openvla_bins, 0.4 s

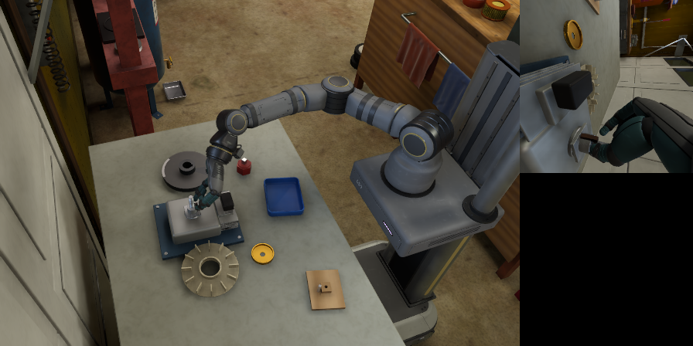R -155 72 1132, -66 65 38, 28 68 -68, 8, tips 13 24 105, 13 54 105, 5 37 62. Base. Camera 1011, 4 -65 -76

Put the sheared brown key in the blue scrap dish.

128 131 131 128 128 128 27 128 128 128 128 128 128 128 128 128 128 128 128
